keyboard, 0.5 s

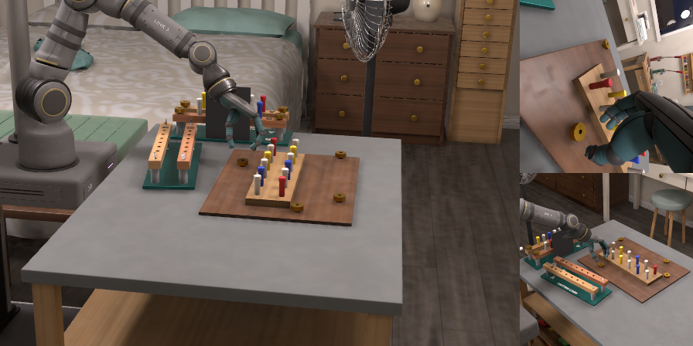R -26 603 1843, -7 91 -41, 99 1 -15, 36, tips 13 15 105, 18 64 106, 4 63 105. Base. Camera 662, 1 34 94, 100 -2 0

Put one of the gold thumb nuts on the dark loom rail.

> f13 w1 i17 l3 x2 thumb -1 -4 0 index 0 2 0 middle 0 1 0
